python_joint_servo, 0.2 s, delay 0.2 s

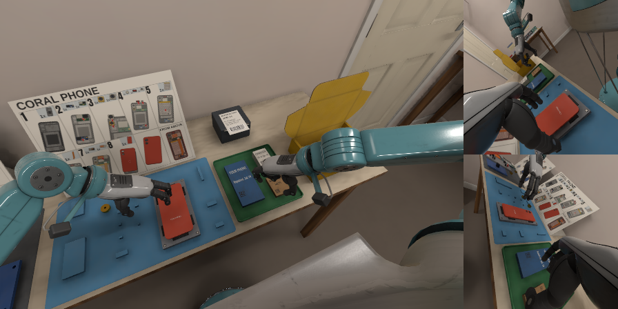R joints 48 79 -75 138 40 -45 37, 335 -238 101, -4 -1 -100, 81 58 -3, 40, tips 15 9 116, 15 85 117, 6 44 74. L joints 43 33 -47 107 74 -77 -38, 405 79 108, 0 -2 -100, 0 100 -2, 75, tips 15 -2 125, 21 -92 125, 4 -91 125. Torso joints 340. Base. Head -23 52. Camera 127 -29 587, 57 -24 -78, -39 -92 0
right.servo_j([0.845, 1.387, -1.308, 2.416, 0.703, -0.787, 0.638])
right.gripper.move(0.040)
right.move_thumb(0.015, 0.009, 0.116)
right.move_index(0.015, 0.085, 0.117)
right.move_middle(0.006, 0.044, 0.074)
left.servo_j([0.755, 0.570, -0.821, 1.864, 1.290, -1.336, -0.670])
left.gripper.move(0.075)
left.move_thumb(0.015, -0.002, 0.125)
left.move_index(0.021, -0.092, 0.125)
left.move_middle(0.004, -0.091, 0.125)
torso.move(0.340)
base.move(0.000, 0.000, 0.000)
head.move(-0.400, 0.900)

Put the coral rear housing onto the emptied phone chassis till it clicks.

right.move_index(0.015, 0.084, 0.117)
left.servo_j([0.672, 0.774, -0.718, 1.951, 1.430, -1.334, -0.773])
left.move_thumb(0.015, -0.001, 0.124)
left.move_middle(0.004, -0.092, 0.125)
